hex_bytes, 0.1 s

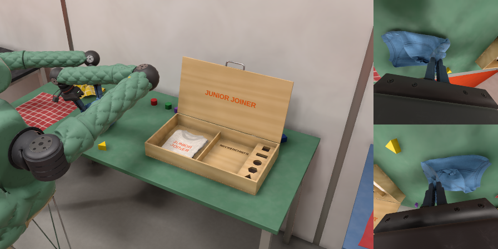R -538 1035 1673, 41 91 5, -82 34 46, 6. L -471 1035 1788, 17 91 -37, 82 -34 -46, 6. Base. Camera 1172, 0 56 83, 100 0 0

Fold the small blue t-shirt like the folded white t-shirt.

81089682282E7E67E1F4681476382B7C17EE80AF4C800800800
